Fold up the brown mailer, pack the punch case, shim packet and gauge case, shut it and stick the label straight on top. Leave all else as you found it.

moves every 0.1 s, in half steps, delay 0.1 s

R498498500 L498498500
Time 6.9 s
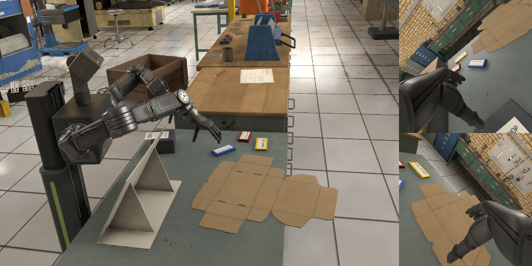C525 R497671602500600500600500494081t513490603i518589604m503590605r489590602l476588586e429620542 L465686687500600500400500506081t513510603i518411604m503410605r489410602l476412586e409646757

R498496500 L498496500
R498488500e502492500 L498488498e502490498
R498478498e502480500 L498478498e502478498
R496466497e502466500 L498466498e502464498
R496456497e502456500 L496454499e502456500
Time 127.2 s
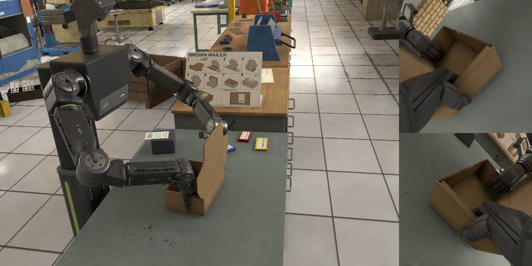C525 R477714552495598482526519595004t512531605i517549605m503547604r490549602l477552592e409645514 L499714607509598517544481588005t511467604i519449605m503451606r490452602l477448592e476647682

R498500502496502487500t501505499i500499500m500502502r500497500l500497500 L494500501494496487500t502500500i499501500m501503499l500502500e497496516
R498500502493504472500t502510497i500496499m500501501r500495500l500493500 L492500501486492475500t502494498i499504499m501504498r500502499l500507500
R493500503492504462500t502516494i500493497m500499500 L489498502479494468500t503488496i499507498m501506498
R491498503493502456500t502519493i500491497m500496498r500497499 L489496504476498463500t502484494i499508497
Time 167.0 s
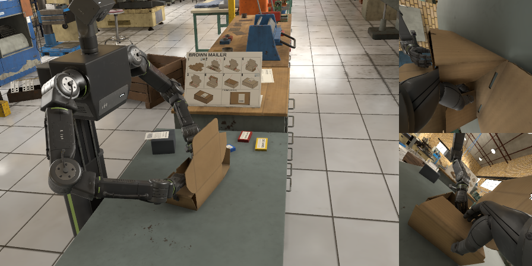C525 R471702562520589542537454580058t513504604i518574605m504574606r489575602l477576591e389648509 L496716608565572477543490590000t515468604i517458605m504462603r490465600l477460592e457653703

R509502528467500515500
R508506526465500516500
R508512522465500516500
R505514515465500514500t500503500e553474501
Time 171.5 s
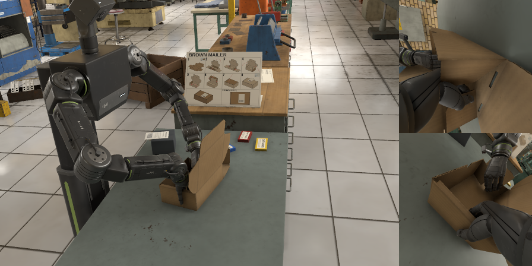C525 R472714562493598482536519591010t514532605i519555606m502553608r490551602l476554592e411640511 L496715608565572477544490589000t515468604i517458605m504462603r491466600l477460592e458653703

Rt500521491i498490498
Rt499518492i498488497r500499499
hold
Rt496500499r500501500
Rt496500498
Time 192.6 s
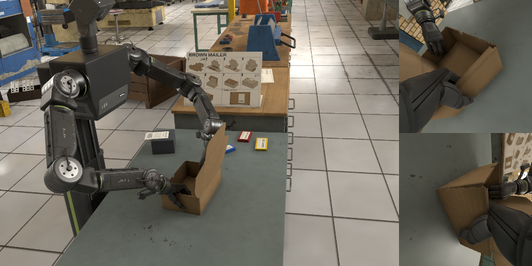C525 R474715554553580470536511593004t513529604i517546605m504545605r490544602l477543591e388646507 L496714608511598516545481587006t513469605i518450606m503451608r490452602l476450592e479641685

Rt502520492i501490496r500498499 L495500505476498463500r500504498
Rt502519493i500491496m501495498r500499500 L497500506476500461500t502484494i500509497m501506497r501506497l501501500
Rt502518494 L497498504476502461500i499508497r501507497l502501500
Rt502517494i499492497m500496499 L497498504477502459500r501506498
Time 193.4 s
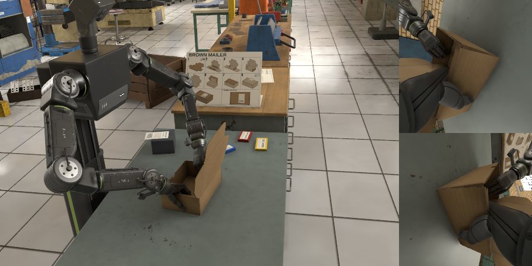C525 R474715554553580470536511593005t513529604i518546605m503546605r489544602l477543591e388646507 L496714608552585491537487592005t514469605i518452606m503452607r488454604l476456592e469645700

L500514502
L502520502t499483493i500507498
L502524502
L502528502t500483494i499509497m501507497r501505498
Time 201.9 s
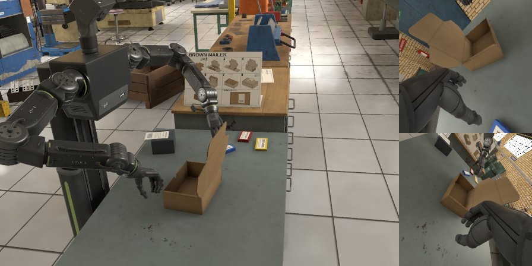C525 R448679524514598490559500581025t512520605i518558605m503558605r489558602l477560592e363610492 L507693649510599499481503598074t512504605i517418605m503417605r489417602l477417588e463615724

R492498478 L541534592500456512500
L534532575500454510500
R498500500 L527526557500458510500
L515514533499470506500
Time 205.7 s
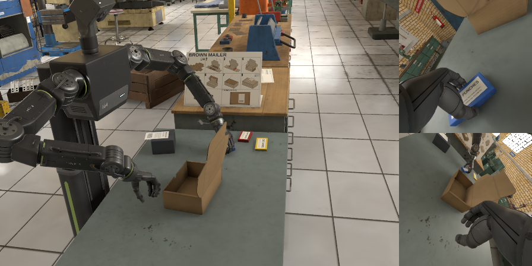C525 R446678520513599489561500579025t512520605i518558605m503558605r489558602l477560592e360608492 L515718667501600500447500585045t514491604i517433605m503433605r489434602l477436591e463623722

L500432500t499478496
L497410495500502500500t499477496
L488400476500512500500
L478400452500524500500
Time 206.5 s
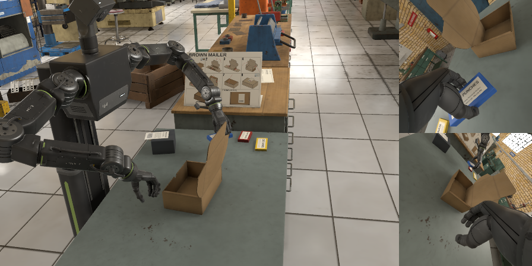C525 R446678520513599489561500579025t512520605i518558605m503558605r489558602l477560592e360608492 L511694656501600501463500593045t514491605i517434605m503434605r489434602l477438591e462613726

L449488382500538500500e547536451
L449494382498538500500e551538442
L449498382498536500500t498477496m501508498r501503500
L450500380498536500500
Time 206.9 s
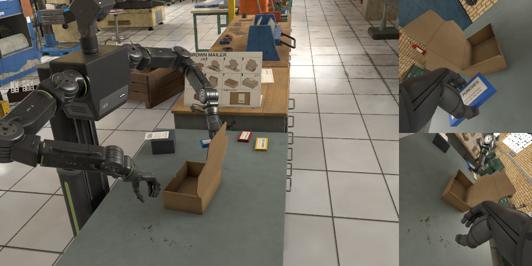C525 R446678520513599489561500579025t512520605i518558605m503558605r489558602l477560592e360608492 L502691635501600501485499599045t514491605i517434605m503434605r489434602l477438591e469619718

L449502382500538500500
L449504382500538500500
L450504388500538500500
L455504395498536500500
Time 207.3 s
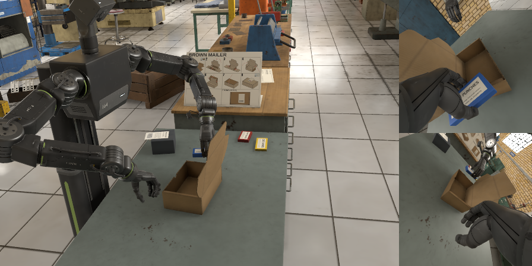C525 R446678520513599489561500579025t512520605i518558605m503558605r489558602l477560592e360608492 L494692613501600501508499600045t512491605i517434605m504434605r490434602l477438591e478627704

L461504410498536500500
L468504427498534500500
L479500456500524500500e517506448
hold
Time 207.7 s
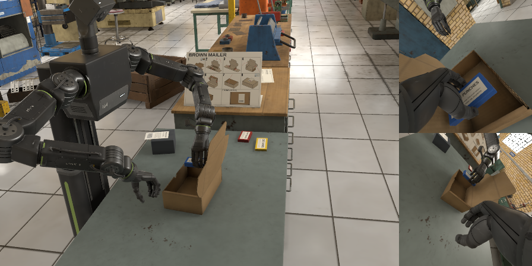C525 R446679520513599489561500579025t512520605i518558605m503558605r489558602l477560592e360608492 L487693596501600500530500595045t512491605i517434605m504434605r490434603l477438591e483633689

hold
L498498502498500500500
hold
hold
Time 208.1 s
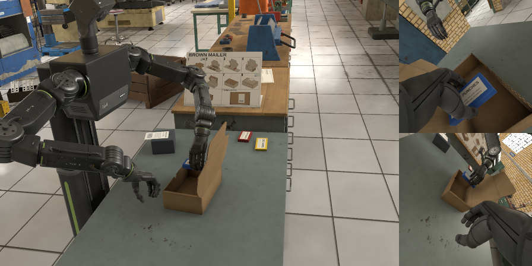C525 R446679520513599489561500579025t512520605i518558605m503558605r489558602l477560592e360608492 L486693593500600500535500594045t512491605i517434605m504434605r490434603l477438591e484633686

hold
hold
R500498502 Lt501477496
L499496504
hold
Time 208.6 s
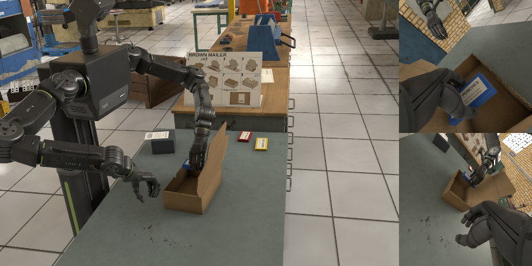C525 R446679520513599489561500579025t512520605i518558605m503558605r489558602l477560592e360608492 L486694593501600500535500594045t513491605i517434605m504434605r490434603l477438591e484633686

hold
R499498504
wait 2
L498518502
L498540502
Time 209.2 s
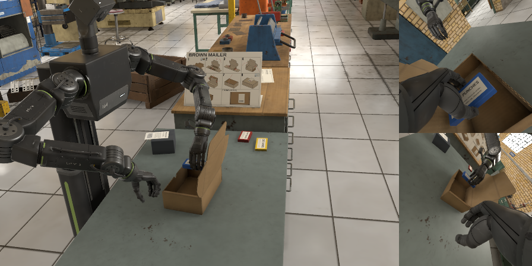C525 R447678520513599489561500579025t512520605i518558605m503558605r489558602l477560592e360608492 L486693594501600500535500594045t513491605i517434605m504434605r490434603l477438591e484633686

L498568502
L500584502
L500588502
L498580502
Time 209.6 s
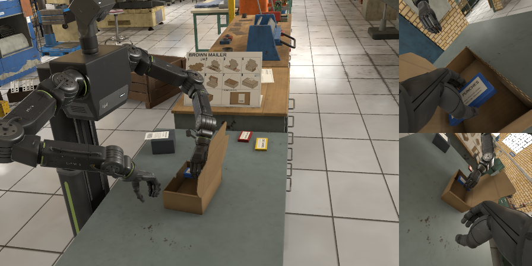C525 R447678520513599489561500579025t512520605i518558605m503558605r489558602l477560592e360608492 L486706593500600500535500594045t513491605i517434605m504434605r490434603l477438591e482637684

L498560502
L498540502
L497520504
hold
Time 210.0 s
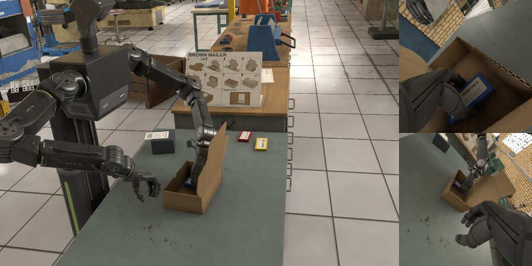C525 R446678520513599489561500579025t512520605i518558605m503558605r489558602l477560592e360608492 L486717594500600500535500594045t513491605i517434605m504434605r490434603l477438591e479643680

L500500502
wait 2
L498498502t500483498i500508499m500506498
Lt500494500i500503500m500502500r500501500
Lt500501500i500499500m500499500r500499500l500499500
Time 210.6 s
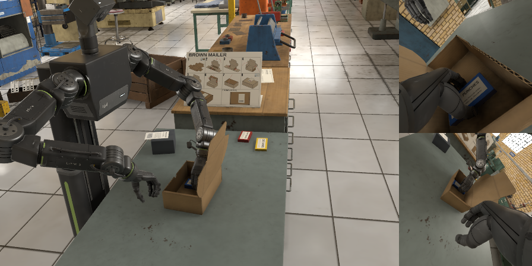C525 R446678520513599489561500579025t512520605i518558605m503558605r489558602l477560592e360608492 L486717593501600500535500594045t513491605i517434605m504434605r490434603l477438591e479643680

Lt500501500i500499500m500499500r500498500l500498500
L500498502t500501500i500498500m500498500r500498500l500497500
Lt500502500i500498500m500497500r500497500l500497500
Lt500505500i500494500m500494500r500493500l500493500
Lt500507500i500491500m500491500r500490500l500486499
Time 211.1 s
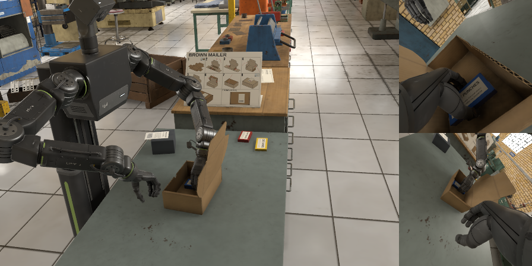C525 R446678520513599489561500579025t512520605i518558605m503558605r489558602l477560592e360608492 L486717594501600500535500594050t513494605i517431605m503431605r490431603l477435591e479643680

Lt500504500
hold
L498496502
L498478502
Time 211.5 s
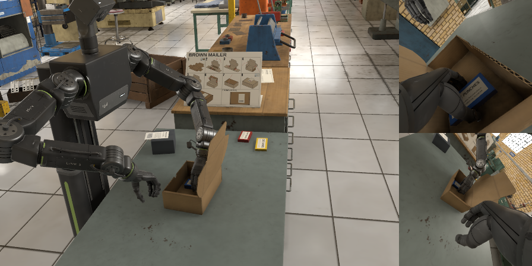C525 R446678520513599489561500579025t512520605i518558605m503558605r489558602l477560592e360608492 L486717593501600500535500594064t513500605i518423605m503423605r490422603l477421590e479643680

L500454502t499500500e515474509
L500422502
L500400502
L498390502
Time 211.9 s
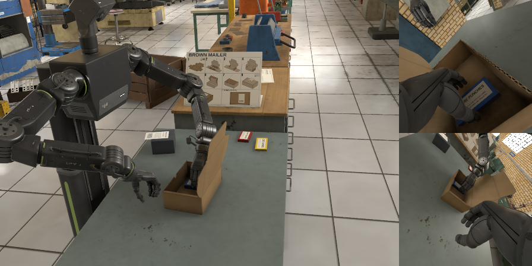C525 R447678520513599489561500579025t512520605i518558605m503558605r489558602l477560592e360608492 L486710593501600500535500594064t513500605i518423605m503423605r490422603l477421590e481640682

L499396506500498500500
L507430528500484502500
L517464556500470502500
L530490586500460502500
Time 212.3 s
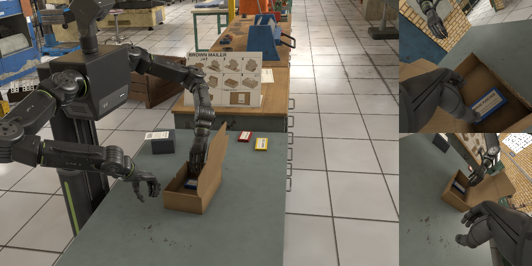C525 R446678520513599489561500579025t512520605i518558605m503558605r489558602l477560592e360608492 L486693595501600500532500595064t512500605i517423605m503423605r490422603l477421590e484632687

L538498608500456500500
L544498619500454500500
L546498622500454500500
L548498622502454500500
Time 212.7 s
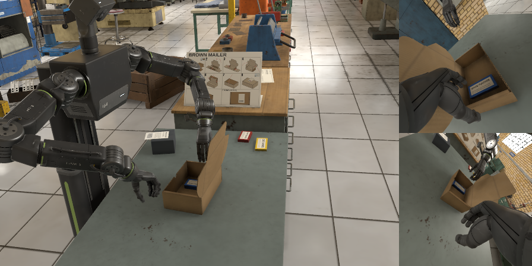C525 R447678520513599489561500579025t512520605i518558605m503558605r489558602l477560592e360608492 L493691612501600499506501600064t512500605i517423605m503423605r490422603l477421590e478628704

L553498619502454500500
L557498617500454500500
L559500616500454500500
L563498614500454500500
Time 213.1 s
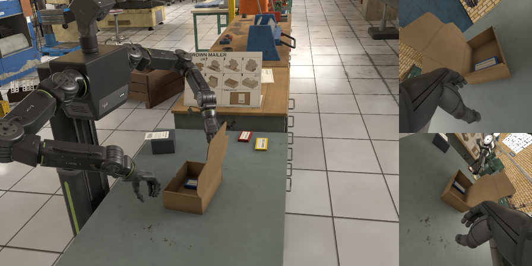C525 R446678520513599489561500579025t512520605i518558605m503558605r489558602l477560592e361608492 L502691633500600500478500598064t512500605i517423605m503423605r490422603l477421590e469620718

L568500611502454500500
L575498606500454500500
L582498601500454498500
L590498593500454498500
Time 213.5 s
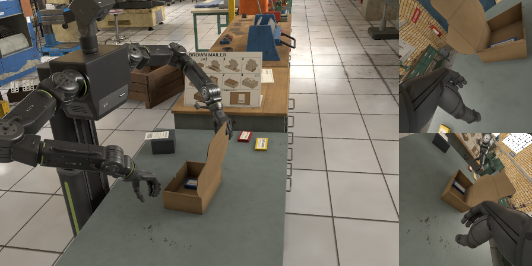C525 R447678520513599489561500579025t512520605i518558605m503558605r489558602l477560592e361608492 L514691652500600500451500587064t512500605i517423605m503423605r490422603l477421590e463614725

L597498584502454498500e511494494
L608498569502454500500e521510481
L616500557502454500500e536520468
L620504547500452498500
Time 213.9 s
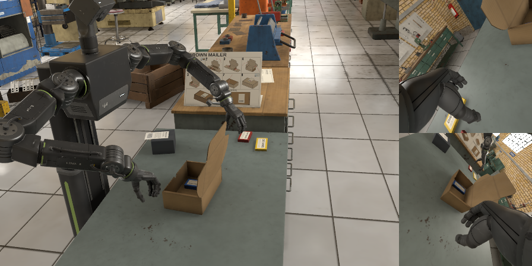C525 R447678520513599489561500579025t512520605i518558605m503558605r489558602l477560592e361608492 L532691668500600500429500570064t512500605i517423605m503423605r490422603l477421590e464613725

R498500500 L619510541500452498500
L612520536502452498500
L598530529502454498500
L572540520502454498500
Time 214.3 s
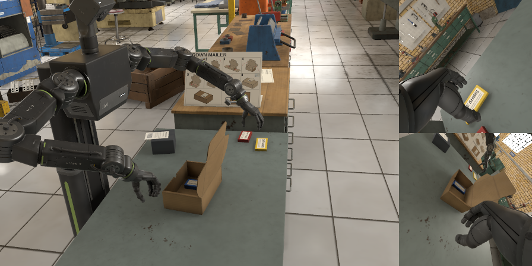C525 R447678520513599489561500579025t512520605i518558605m503558605r489558602l477560592e360608492 L553693676499600500412499547064t512500605i517423605m503423605r490422603l477421590e471618716

L544542514503456496500
L521530506503470496500
hold
hold
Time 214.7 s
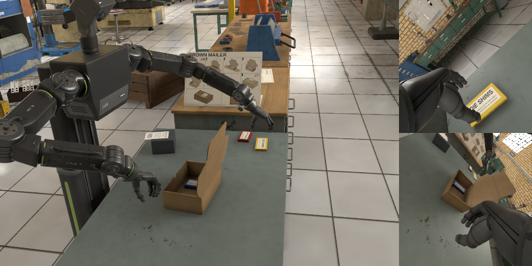C525 R447678520513599489561500579025t512520605i518558605m503558605r489558602l477560592e360608492 L563700679499600500403499523064t512500605i517423605m503423605r490422603l477421590e476624708

hold
hold
hold
hold
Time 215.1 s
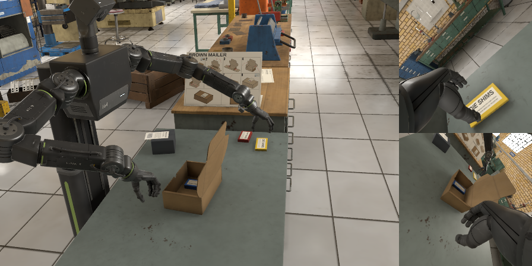C525 R447678520513599489561500579025t512520605i518558605m503558605r489558602l477560592e360608492 L563700679500600501402500521064t512500605i517423605m503423605r490422603l477421590e477625707

L496498497
hold
hold
hold
L498530500t500503500i500496500m500496500r500497500l499497499
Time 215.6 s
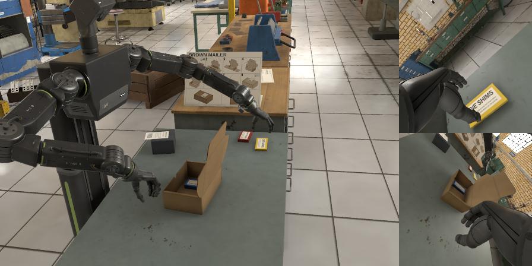C525 R447678520513599489561500579025t512520605i518558605m503558605r489558602l477560592e360608492 L563700678500600501402500521064t512500605i517423605m503423605r490422603l477421590e477625707

L498560498t500507500i500493500m500492500r500493500l499494497
L498578498i500493500
L498574500l500496498
L496560501
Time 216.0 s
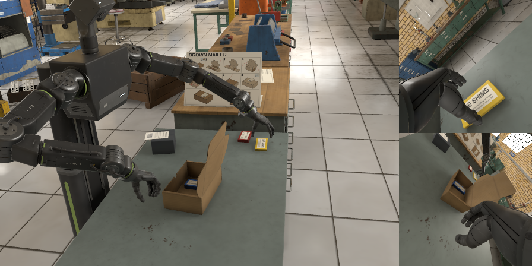C525 R447678520513599489561500579025t512520605i518558605m503558605r489558602l477560592e360608492 L563709678500600501402500522077t512506605i518416605m503416606r490416603l477418589e478629703

L496542501
L496524501
hold
hold
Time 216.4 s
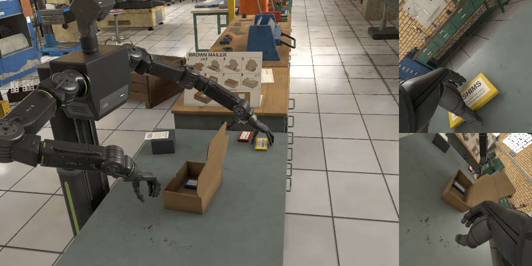C525 R447678520513599489561500579025t512520605i518558605m503558605r489558602l477560592e360608492 L563718678500600501402500522079t512507604i518415605m503415605r490415603l477415588e478635697

L500498500
hold
hold
Lt500497500i500502500m500502500r500501500l500502501
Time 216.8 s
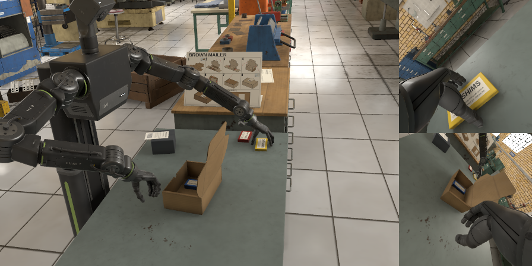C525 R447678520513599489561500579025t512520605i518558605m503558605r489558602l477560592e360608492 L563718678500600501402500521079t512507604i518415605m503415605r490415603l477415588e478635697

Lt500495500i500504500m500504500r500504500l500504502
Li500504500m500504500l500504502
Lt500496500i500504500m500505500r500504500l500504502
Lt500496500i500504500m500505500r500504500l500504502
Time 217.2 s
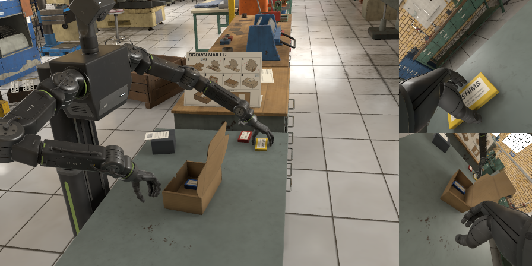C525 R447678520513599489561500579025t512520605i518558605m503558605r489558602l477560592e360608492 L563718678500600501402500521070t512502605i517419606m503418605r490418603l477419589e478635697

Lt500495500i500504500m500505500l500504502
Lt500496500i500504500m500505500r500504500l500504501
Lt500496500i500504500m500505500r500504500l500505501
Lt500496500i500504500m500505500r500504500l500505500
